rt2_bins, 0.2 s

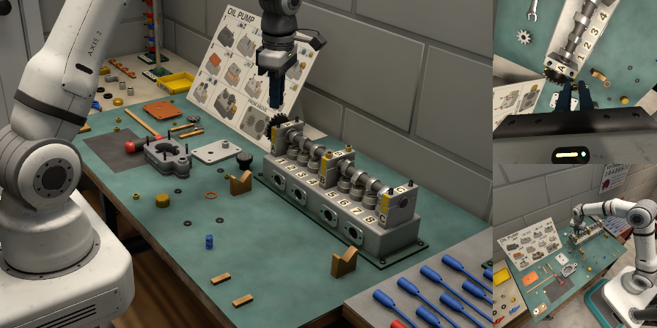R 602 100 199, 0 0 -100, -84 -54 0, 12. Base. Camera -135 -857 709, 50 72 -48, 83 -56 1

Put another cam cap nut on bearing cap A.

0 133 129 121 128 129 140 240 128 128 128
